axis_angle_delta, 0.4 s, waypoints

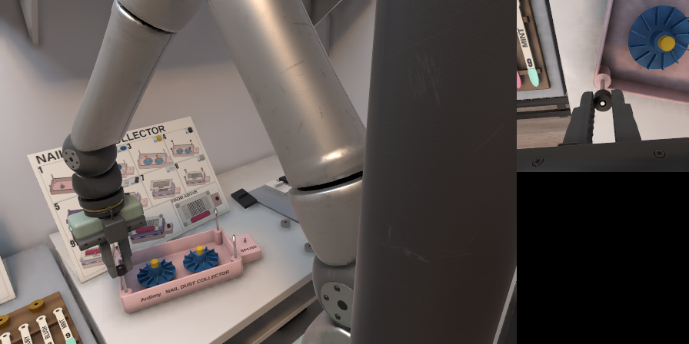R 449 144 105, 0 0 -100, 0 -100 0, 17. Base. Camera -109 265 492, 71 -59 -39, -65 -76 -5

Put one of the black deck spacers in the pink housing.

position: 0.0 0.0 -3.8; rotation: -0.15 0.96 0.24 0.2; gripper: 0.0
base: 0.0 0.0 0.0
